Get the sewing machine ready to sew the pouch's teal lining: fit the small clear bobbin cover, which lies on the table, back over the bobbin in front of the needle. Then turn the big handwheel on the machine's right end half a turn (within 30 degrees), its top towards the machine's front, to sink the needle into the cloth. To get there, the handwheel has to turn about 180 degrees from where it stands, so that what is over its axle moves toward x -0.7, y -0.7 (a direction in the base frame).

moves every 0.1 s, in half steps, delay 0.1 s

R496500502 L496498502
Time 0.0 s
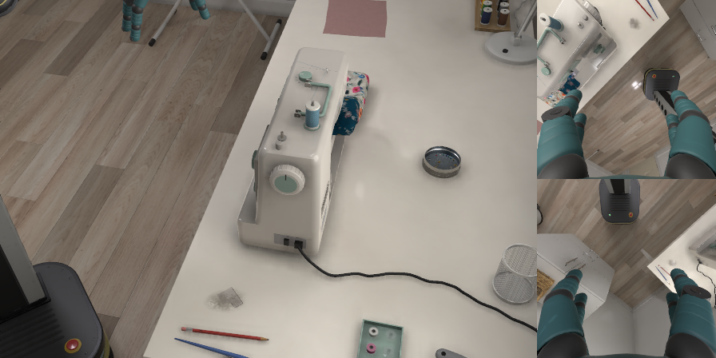C544 R374623424500600500586500552112t519434631i519566631m481566631r481434631e299587422 L451638493500600500414500448112t519566631i519434631m481434631r481566631e408597555

R496504502 L496504502
R496518502e503520500 L496518502e501518499
R496536502e503538500 L497536500e501536499
R497552500e503552500 L497552500e503552500
R497558500e501554499 L497558500e503556500
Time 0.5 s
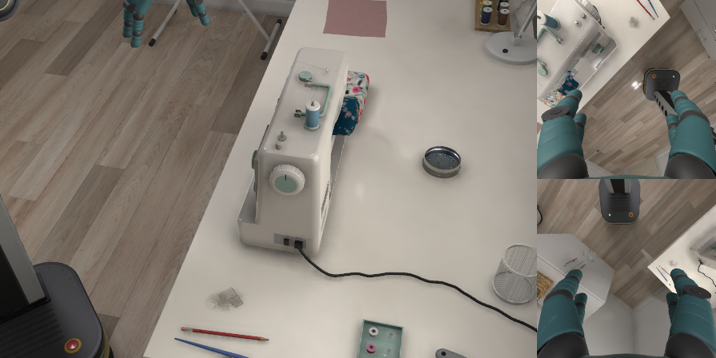C544 R374626424500600500586500552112t519434631i519566631m481566631r481434631e299589422 L451641493500600500415500448112t519566631i519434631m481434631r481566631e408600555

R497556500e501554499 L497556500e503554500
R496544502e503552503 L496542502e500550497
R496526502e505538507 L496524502e500536497
hold
hold
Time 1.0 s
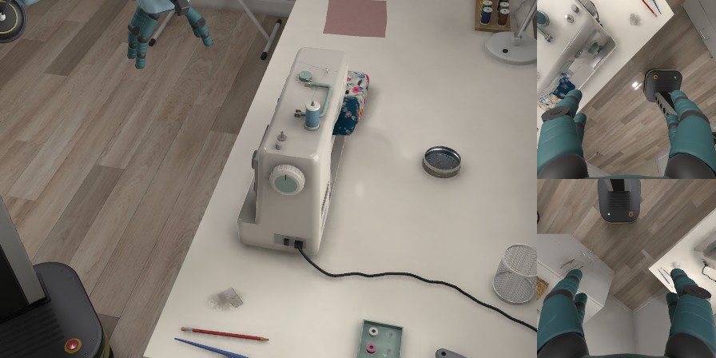C544 R374637424500600500586500552112t519434631i519566631m481566631r481434631e299600422 L451652493500600500415500448112t519566631i519434631m481434631r481566631e408611555

hold
hold
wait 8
L503508503497498500500t500495500i500505500m500505500r500495500
L509516505494494503500t500488500i500512500m500512500r500488500
L513524506493492505500t500488500i500512500m500512500r500488500
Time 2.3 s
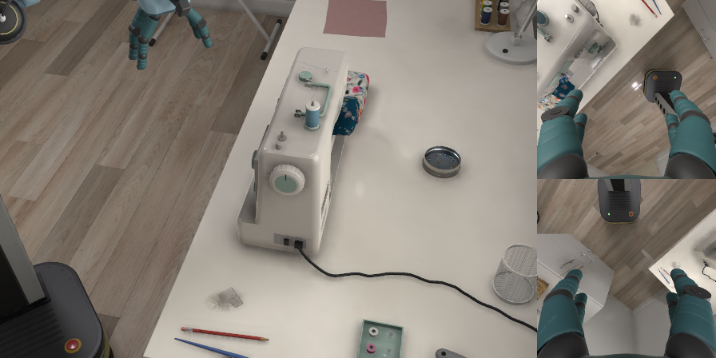C544 R374637423500600500586500552112t519434631i519566631m481566631r481434631e299601422 L451653493499600500415499448110t519563631i519436631m481436631r481564631e408611555

L515524508493492505500t500489500i500511500m500511500r500489500
L509518505t500489500i500511500m500511500r500489500
Lt500489495i500511497m500511497r500489497
L496500502500498500500t500489490i500511493m500511493r500489493
Lt500483482i500513486m500513486r500486486
